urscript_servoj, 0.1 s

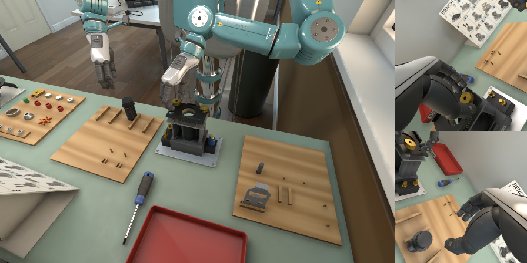R joints 67 51 -89 117 42 -50 43, 434 -144 203, 0 1 -100, 82 58 1, 50, tips 15 14 124, 21 80 126, 4 79 125. L joints 49 35 -78 122 13 -84 75, 410 89 190, 6 0 -100, -99 11 -6, 36, tips 16 -21 125, 22 -72 125, 4 -72 125. Torso joints 429. Base. Camera 785 376 567, -59 -33 -74, -49 87 1
servoj([1.1638, 0.8959, -1.5564, 2.0334, 0.7294, -0.8676, 0.7474]) # right
rq_move(122) # right
set_thumb([0.015, 0.014, 0.124]) # right
set_index([0.021, 0.080, 0.126]) # right
set_middle([0.004, 0.079, 0.125]) # right
servoj([0.8549, 0.6052, -1.3687, 2.1218, 0.2290, -1.4730, 1.3051]) # left
rq_move(159) # left
set_thumb([0.016, -0.021, 0.125]) # left
set_index([0.022, -0.072, 0.125]) # left
set_middle([0.004, -0.072, 0.125]) # left
set_torso([0.429])
set_base([0.000, 0.000, 0.0000])

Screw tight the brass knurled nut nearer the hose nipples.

servoj([1.1641, 0.8946, -1.5565, 2.0318, 0.7302, -0.8677, 0.7469]) # right
rq_move(121) # right
set_index([0.021, 0.080, 0.125]) # right
servoj([0.8386, 0.6308, -1.3744, 2.1244, 0.1592, -1.4268, 1.3203]) # left
rq_move(158) # left
